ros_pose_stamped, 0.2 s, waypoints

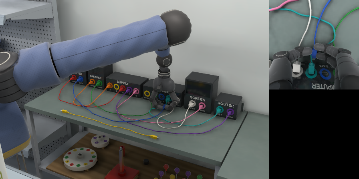R 837 -298 9, 1 -1 -100, -24 97 -1, 7, tips 0 -17 159, 15 9 160, -15 16 160. Base. Camera -396 -1181 824, 68 60 -42, 65 -76 -2
pose: {position: {x: 0.8372, y: -0.2979, z: 0.0087}, orientation: {x: -0.123, y: 0.992, z: -0.003, w: 0.004}}
gripper: {position: 0.0069}
thumb: {thumb_x: 0.0000, thumb_y: -0.0170, thumb_z: 0.1586}
index: {index_x: 0.0152, index_y: 0.0085, index_z: 0.1601}
middle: {middle_x: -0.0152, middle_y: 0.0162, middle_z: 0.1605}
base: {forward: 0.0000, left: 0.0000, turn_left: 0.000}

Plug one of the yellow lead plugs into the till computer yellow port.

pose: {position: {x: 0.8375, y: -0.2993, z: 0.0072}, orientation: {x: -0.122, y: 0.992, z: 0.000, w: 0.002}}
gripper: {position: 0.0329}
thumb: {thumb_x: 0.0000, thumb_y: -0.0295, thumb_z: 0.1589}
index: {index_x: 0.0152, index_y: 0.0255, index_z: 0.1601}
middle: {middle_x: -0.0152, middle_y: 0.0261, middle_z: 0.1599}
